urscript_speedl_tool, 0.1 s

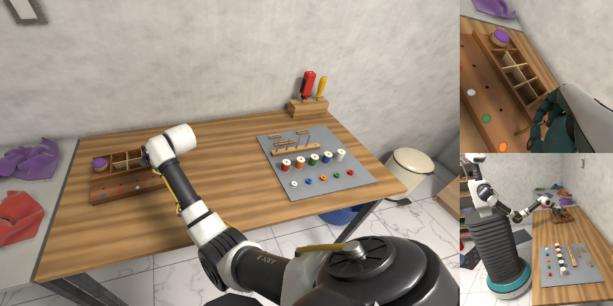R -214 570 531, -3 99 12, -71 -11 70, 0, tips 17 36 106, 19 53 108, 7 45 65, -10 42 58, -21 40 53. Base. Head -37 43. Camera 1453, 1 70 71, 100 -2 0

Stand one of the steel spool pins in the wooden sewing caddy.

speedl(in_tool([-0.002, 0.001, 0.012, 0.00, 0.00, 0.00]), a=5)
rq_move(255)
set_thumb([0.000, 0.000, 0.000])
set_index([0.000, 0.000, 0.000])
set_middle([0.000, 0.000, 0.000])
set_ring([0.000, 0.000, 0.000])
set_little([0.000, 0.000, 0.000])
set_base([0.000, 0.000, 0.00])
set_head([0.00, 0.00])
